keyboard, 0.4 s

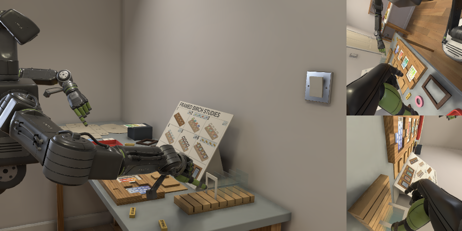R 79 382 1060, 75 54 39, -45 -1 89, 53, tips 15 0 125, 15 93 126, 6 44 74, -10 40 66, -22 39 59. L -389 289 1535, 41 90 16, -35 -1 94, 64, tips 15 7 124, 15 -100 125, 6 -44 75, -10 -40 66, -22 -39 59. Base. Camera 461, 0 16 99, 100 -3 0

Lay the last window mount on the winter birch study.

R> d22 f11 i1 l1 x1 L> x1
